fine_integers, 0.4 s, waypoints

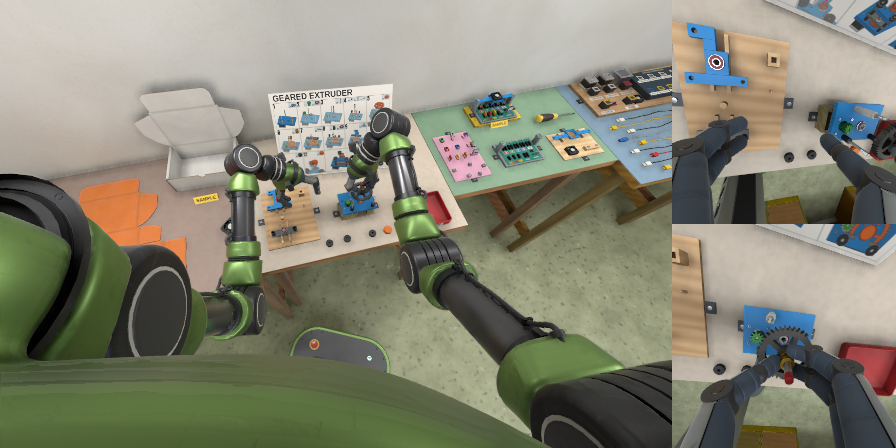R 588 46 137, 3 -4 -100, 63 -77 5, 5, tips 0 -11 144, 12 12 146, -12 10 146. L 525 220 127, 11 -22 -97, 44 -87 24, 79, tips 0 49 146, 12 -47 147, -12 -48 147. Base. Head 13 63. Camera 96 15 861, 44 10 -89, 22 -98 0
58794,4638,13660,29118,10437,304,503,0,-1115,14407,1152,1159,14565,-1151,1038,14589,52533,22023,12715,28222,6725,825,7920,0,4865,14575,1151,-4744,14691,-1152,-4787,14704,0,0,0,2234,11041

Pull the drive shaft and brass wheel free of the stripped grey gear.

60555,7480,15490,29414,9875,-120,0,0,-469,14104,1152,620,14383,-1151,552,14389,52541,22003,12699,28223,6725,824,7968,0,4894,14574,1152,-4752,14685,-1151,-4827,14703,34,22,0,2213,11011
